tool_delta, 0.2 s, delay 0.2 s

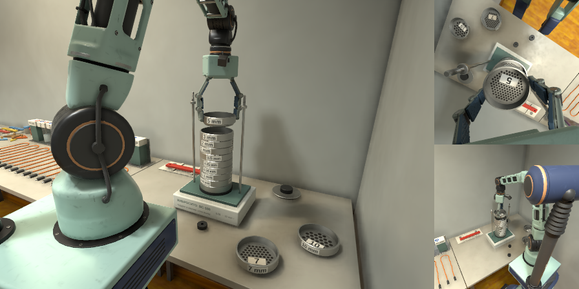R 8 146 751, 0 100 1, -94 0 -33, 107. Base. Camera 465, 0 31 95, 100 -2 0

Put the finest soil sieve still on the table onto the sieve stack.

R509509514499500499488
